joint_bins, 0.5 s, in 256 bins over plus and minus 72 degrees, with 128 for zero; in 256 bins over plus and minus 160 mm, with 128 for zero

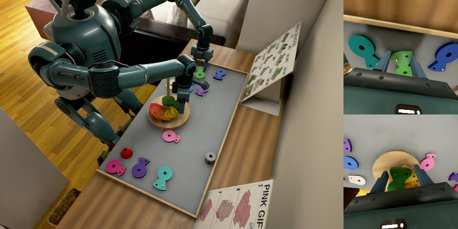R joints 109 10 -114 82 -66 75 42, 477 -18 852, -4 -2 -100, 38 -92 1, 70. L joints 106 67 -123 103 -84 68 118, 428 349 767, 0 -9 -100, 100 -7 0, 52. Torso joints 270. Base. Camera 714 -606 1564, -27 57 -78, 90 43 -1

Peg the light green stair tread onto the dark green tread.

132 140 127 125 131 134 127 162 144 117 138 134 142 147 126 97 127 128 128 128
